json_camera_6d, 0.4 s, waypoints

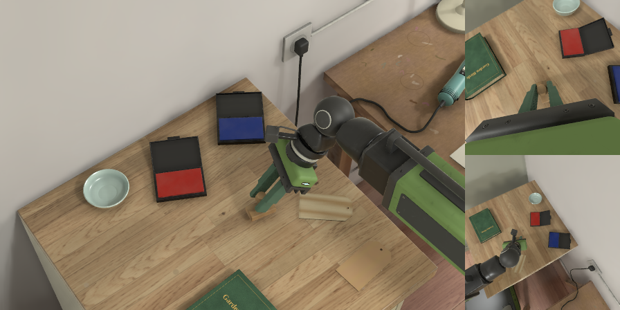R 55 89 1521, -49 61 62, -28 -78 55, 24. Camera 1359, -1 -57 -82
{"arm": {"position": [0.055, 0.089, 1.521], "rotation": [-0.825, -0.096, -0.558, -0.283, -0.784, 0.553], "gripper": 0.024}}

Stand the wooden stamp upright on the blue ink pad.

{"arm": {"position": [0.027, -0.046, 1.592], "rotation": [-0.780, -0.281, -0.559, -0.112, -0.816, 0.567], "gripper": 0.014}}
